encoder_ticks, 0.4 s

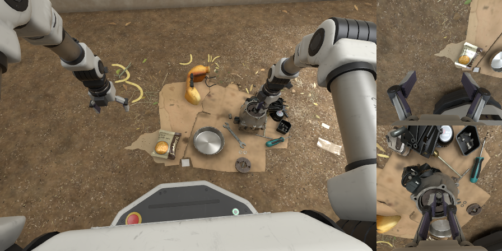R joints 97 15 69 -3 -28 59, 608 -379 149, 0 0 -100, -94 -34 0, 14. L joints 119 0 96 0 -22 0, 563 248 271, 0 0 -100, 0 -100 0, 96. Torso joints 105. Camera 120 -6 900, 49 -4 -87, -8 -100 0
3152,2214,2829,2009,1731,2716,14,3397,2047,3146,2048,1799,2049,96,105

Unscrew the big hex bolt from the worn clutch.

3146,2209,2811,2008,1714,3010,29,3397,2047,3145,2048,1799,2049,96,105
